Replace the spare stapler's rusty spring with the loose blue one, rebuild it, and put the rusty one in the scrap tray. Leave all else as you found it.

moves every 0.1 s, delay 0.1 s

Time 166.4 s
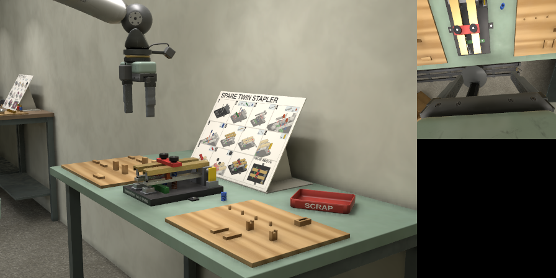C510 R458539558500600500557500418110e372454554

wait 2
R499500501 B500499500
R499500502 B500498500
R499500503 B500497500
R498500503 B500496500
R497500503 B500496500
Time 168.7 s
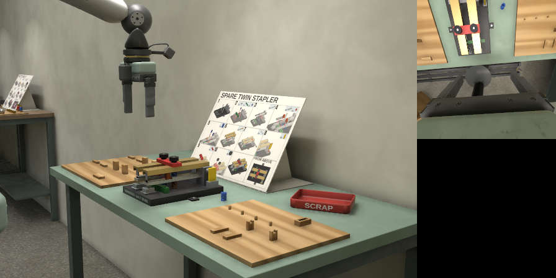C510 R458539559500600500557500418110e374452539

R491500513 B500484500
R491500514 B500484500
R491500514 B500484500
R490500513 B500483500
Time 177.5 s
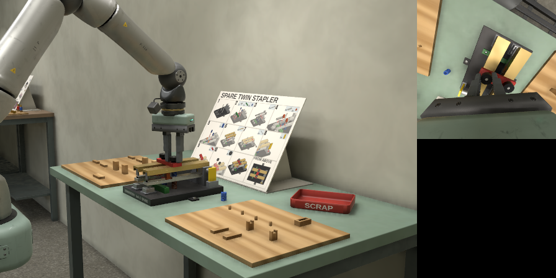C510 R478574583500600500407500537024e419467533

R499500501500442500500
R499500501500440501500
R498500501500440501500
R498500501500441501500
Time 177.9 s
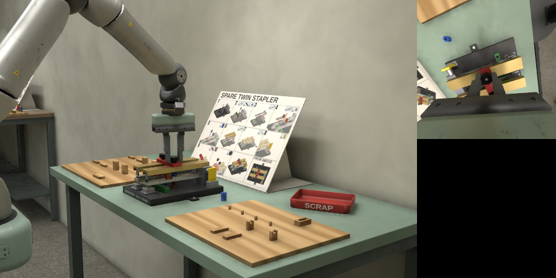C510 R478574583500600500411500455024e424467528

R498500500500441501500
R498500500500441501500
R498500500500441501500
R498500500500441501500e514503487
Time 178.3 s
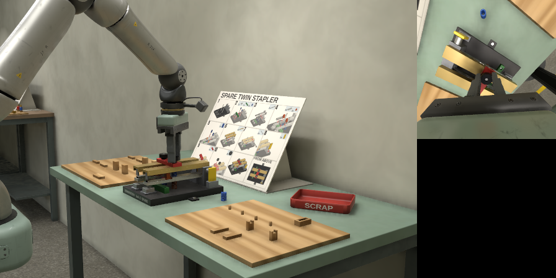C510 R478574583501600500479500402024e428468523

R498500500499440500500
R498500500499440500500
R498500500499441501500
R498500500499441501500e515506487
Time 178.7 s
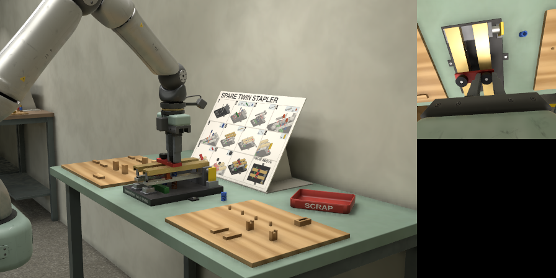C510 R478574583501600500572500430024e435470517

R498500499499441500500
R498500499500441500500
R498500499500441500500
R499500499499441500500
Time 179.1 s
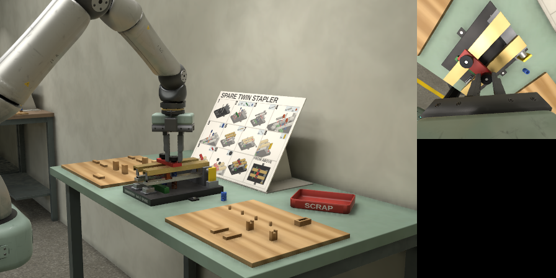C510 R478574583500600500600500501024e440472513

R499500499499440500500e517511486
R499500499500440500500
R499500500500441501500
R499500500500441501500
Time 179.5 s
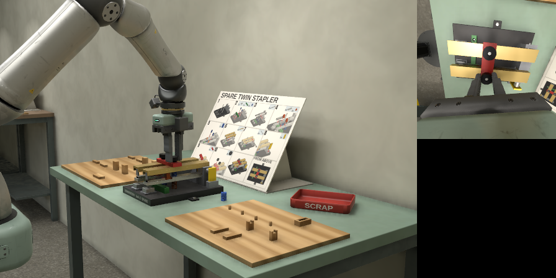C510 R478574583500600500552500585024e448477506

R499500500500441500500
R499500500500443500500e516516488
R499500500500453500500
R499500500500467500500
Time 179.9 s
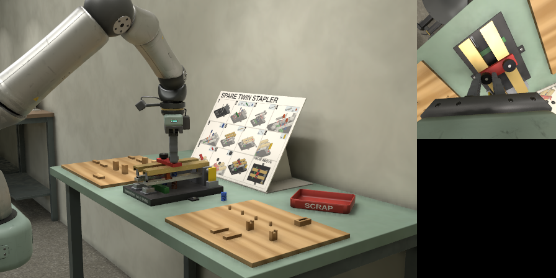C510 R478574583500600500469500595024e454483501

R499500500500482500500
hold
hold
R500500500500500500500
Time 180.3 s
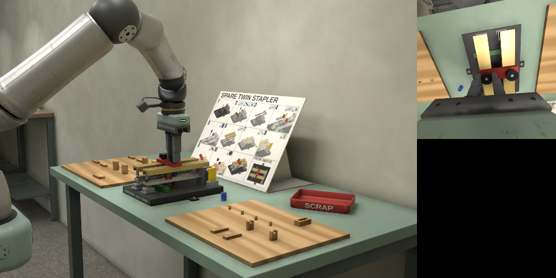C510 R478574583500600500448500585024e456484500

hold
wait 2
R500500500500501500510
hold
R500500500500500500500
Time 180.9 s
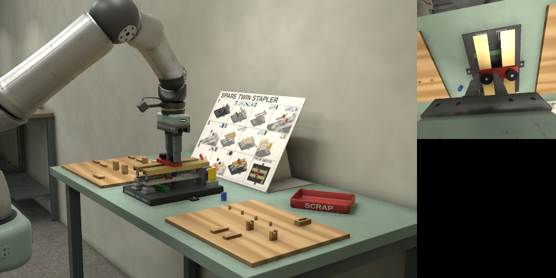C510 R478574583500600500448500586034e456484500

hold
R500500500500501500500
R500500500500511500500
R499500500500523500500
R499500500500538501500
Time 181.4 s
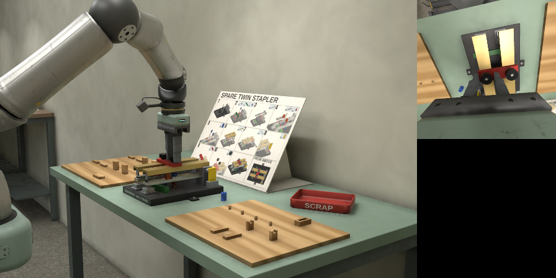C510 R478574583500600500459500591034e454483501

R500500500500551501500
R500500501500557500500
R500499500499559500500e485488512
R500499500499559500500
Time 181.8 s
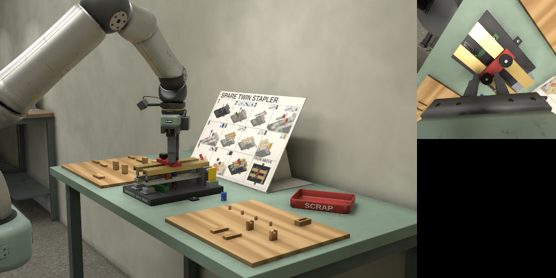C510 R478574583500600500523500597034e449478505

R500500500500559500500
R499500500500558500500
R500500500500558500500
R501500500500559500500e487492511
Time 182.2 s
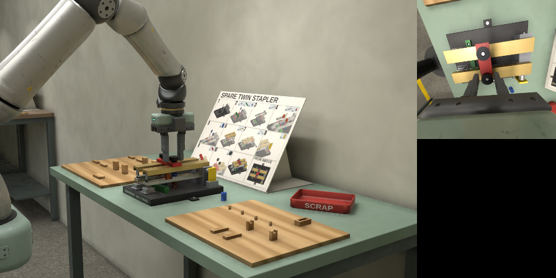C510 R478574583500600500595500533034e441472512

R500500500500559500500
R500500499500558500500
R499500500499558500500
R500499500500559500500
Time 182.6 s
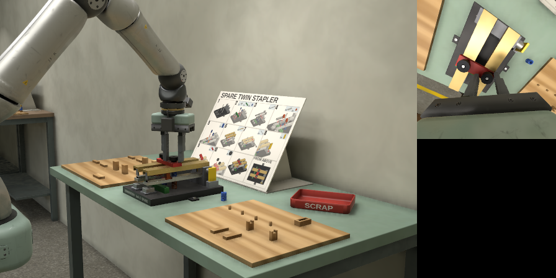C510 R478574583500600500590500456034e436470516

R500500500500559500500e490497510
R500500500500559500500
R501500500500559500500
R500500500500558500500
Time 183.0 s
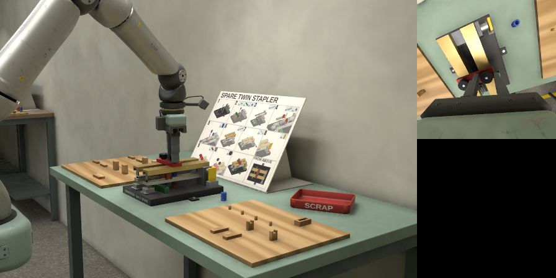C510 R478574583500600500510500401034e430468522

R500500500500558500500
R500500500500559500500
R500500500500559500500
R500500500500559500500e491499509
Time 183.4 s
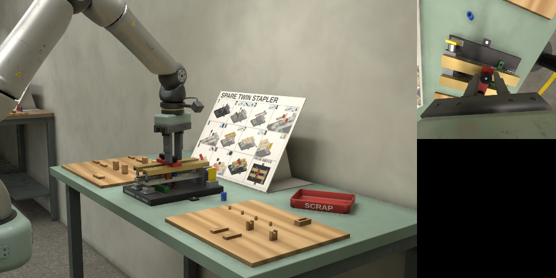C510 R478574583500600500437500422034e426467526

R500500500500558500500
R500500500500559500500
R500500501500558500500
R500500500500549500500
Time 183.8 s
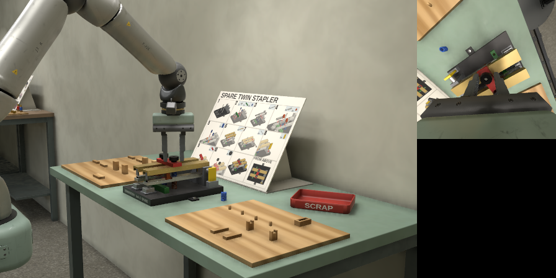C510 R478574583500600500401500511034e420467532

R500500500500536500466
R500500500500520500500
R499500500499507500500
hold
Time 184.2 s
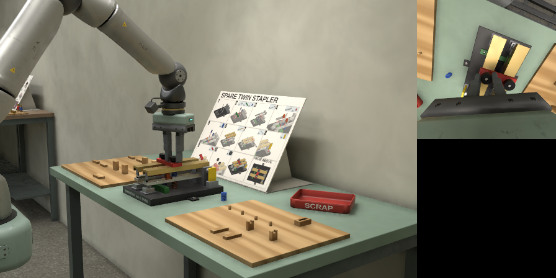C510 R478574583500600500416500554025e418467534

R499500500500499500500
R499500500500489500500
R499500500500477500500
R499500500500461500500
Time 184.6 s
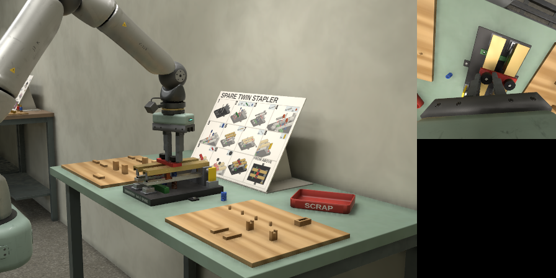C510 R478574583500600500411500545025e419467533

R499500501500448500500e511499488
R499500501500442500500
R499500501500440500500
R499500501500439500500
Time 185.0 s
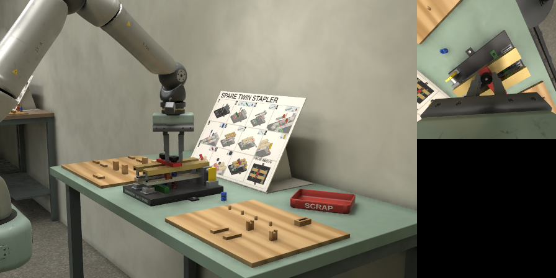C510 R478574583500600500402500482025e423467529

R498500500500440500500
R498500500500440501500
R498500500500440501500
R498500500500440501500e514503486
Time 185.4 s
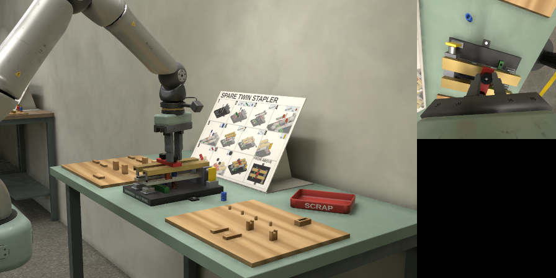C510 R478574583501600500453500412025e427467525

R498500500500439501500
R499500500500440500500
R500500500500441500500
R500500501500441500500
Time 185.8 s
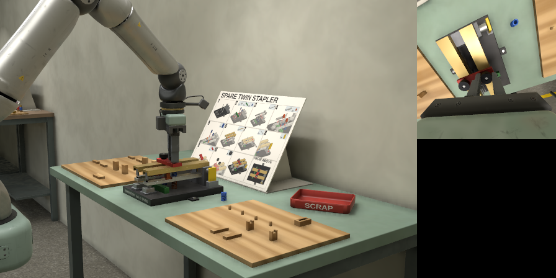C510 R478574583500600500541500409024e432469520

R499500501500441500500
R499500501500441500500e515507487
R499500501500441500500
R499500501500441500500
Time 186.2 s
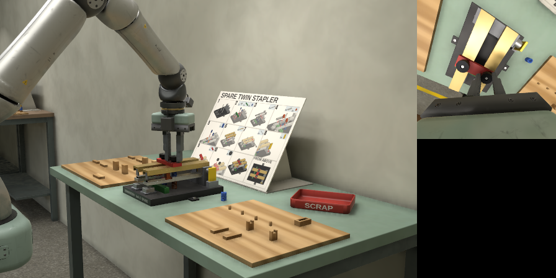C510 R478573582500600500599500486024e439471513

R499500501500441500500
R498500501500441500500
R498500501500441500500e517511487
R498500501500441500500
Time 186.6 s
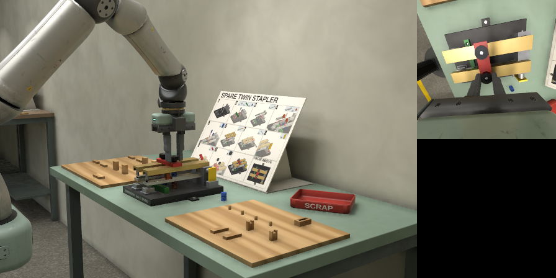C510 R478573583500600500580500560024e444474509

R498500501500441501500
R497500501500441501500
R497500500500441501500
R497500500500451501500e515514490
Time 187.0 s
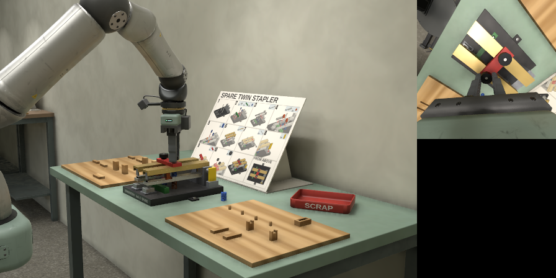C510 R478573583500600500504500600024e451479504

R497500500500463501500
R497500500500479500500
hold
R498500499499499501500
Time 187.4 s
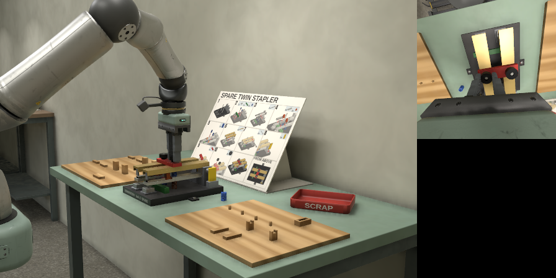C510 R478573583501600500449500586024e455484501

hold
hold
R500500500500500500500
hold
hold
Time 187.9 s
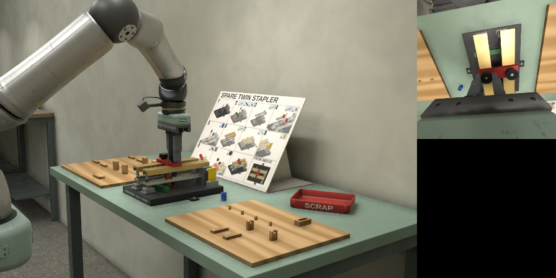C510 R478573583501600500448500585024e455484501

hold
R500500500500501500510
hold
hold
R499500500500508500500
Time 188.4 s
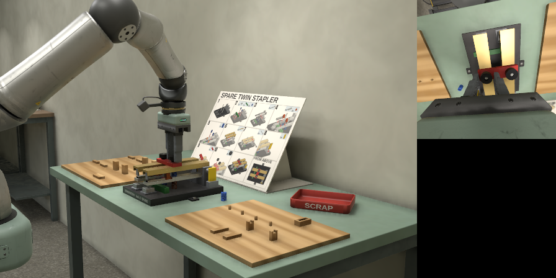C510 R478573583501600500448500586034e455484501

R498500499500520501500
R498500500500535501500
R500500500500549500500
R500500500500556500500
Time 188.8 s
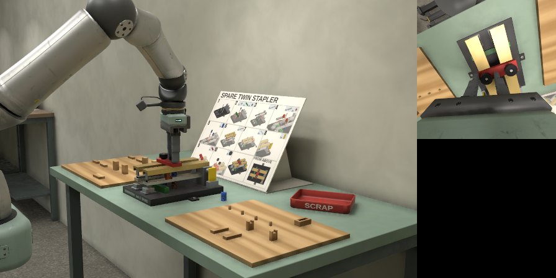C510 R478573583500600500486500599034e451480504

R500500500500559500500
R500500500499559500500e486489512
R500499500499559500500
R500500500500559500500
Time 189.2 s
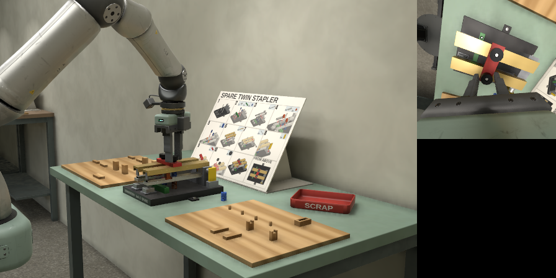C510 R478573583500600500559500580034e446475508

R500499500500558500500
R500500500500558500500
R500500500500559500500
R499500500500559500500e488494510
